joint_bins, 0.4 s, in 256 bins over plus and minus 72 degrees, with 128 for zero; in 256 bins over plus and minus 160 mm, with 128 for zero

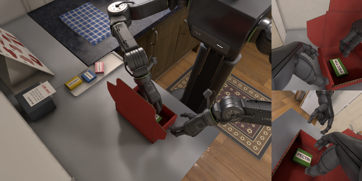R joints 80 28 -79 94 92 -61 -18, 511 17 110, 1 0 -100, 18 98 0, 55, tips 12 5 105, 20 73 105, 5 73 105, -8 34 55, -18 33 50. L joints 73 66 -83 123 59 -40 88, 497 136 102, -1 -67 -74, -99 -9 10, 58, tips 12 -4 105, 20 -75 105, 5 -74 105, -8 -34 55, -18 -33 50. Torso joints 749. Base. Camera 886 275 841, -42 -39 -82, -70 71 2

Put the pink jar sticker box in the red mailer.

128 144 126 147 108 131 166 174 128 128 128 128 128 128 128 128 128 128 128 128 128 128 128 128 128 128 128 128 128 128 183 128 128 128 128 128 128 128 128 128 128 128 128 128 128 128 128 128 128 128
